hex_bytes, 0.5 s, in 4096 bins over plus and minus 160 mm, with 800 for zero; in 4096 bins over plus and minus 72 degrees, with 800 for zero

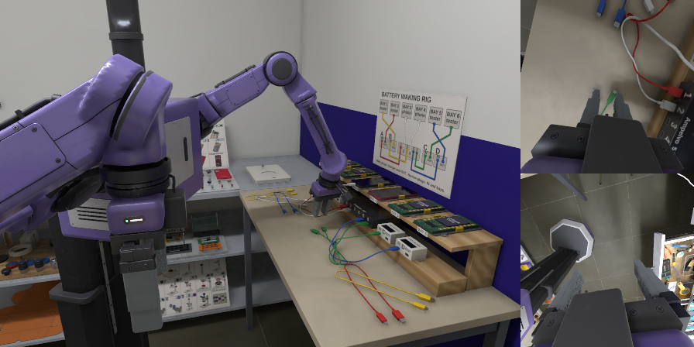R -128 241 333, 0 100 0, 21 0 -98, 94. L 204 483 1087, -13 95 29, 92 0 38, 28. Base. Camera 556, 0 30 95, 100 1 0

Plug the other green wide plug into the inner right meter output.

8008008008008008000007DF7276BD83D88576AB09800800800
